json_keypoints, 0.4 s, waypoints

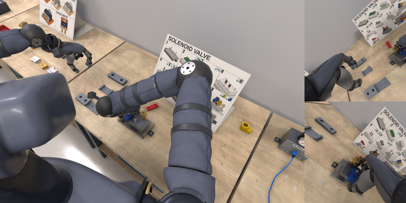R 454 42 80, -1 1 -100, 93 -36 -2, 40, tips 15 10 125, 15 85 125, 6 43 74, -10 40 65, -22 40 58. L 543 254 250, 0 0 -100, -86 50 0, 38, tips 16 -20 124, 24 -73 125, 6 -74 125, -10 -40 66, -21 -39 60. Base. Camera 22 -191 799, 59 16 -79, 23 -97 -3
{"right": {"points": [455.8, 40.2, 200.1, 426.5, 52.5, 80.6, 482.1, 31.3, 79.7], "thumb": [15.0, 9.8, 124.5], "index": [14.8, 85.3, 124.7], "middle": [6.2, 43.3, 74.1], "ring": [-9.8, 40.4, 65.5], "little": [-22.0, 39.8, 58.0]}, "left": {"points": [543.3, 254.7, 370.2, 517.8, 269.0, 250.2, 568.3, 239.7, 250.2], "thumb": [15.7, -20.1, 123.9], "index": [23.7, -73.1, 125.1], "middle": [6.2, -73.8, 124.6], "ring": [-10.0, -40.3, 66.0], "little": [-21.0, -39.3, 59.5]}, "base": [0.0, 0.0, 0.000]}

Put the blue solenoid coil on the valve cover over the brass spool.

{"right": {"points": [455.0, 34.2, 234.6, 422.7, 48.9, 115.2, 484.4, 23.2, 114.0], "thumb": [15.3, 4.8, 124.5], "index": [15.8, 89.6, 125.7], "middle": [6.2, 43.2, 73.7], "ring": [-9.8, 40.4, 65.6], "little": [-21.1, 39.3, 59.2]}, "left": {"points": [543.3, 254.7, 370.2, 517.9, 268.9, 250.2, 568.1, 239.7, 250.2], "thumb": [15.5, -20.2, 123.9], "index": [24.0, -73.3, 125.2], "middle": [6.3, -73.9, 124.5], "ring": [-10.0, -40.3, 65.5], "little": [-20.7, -39.2, 59.4]}}
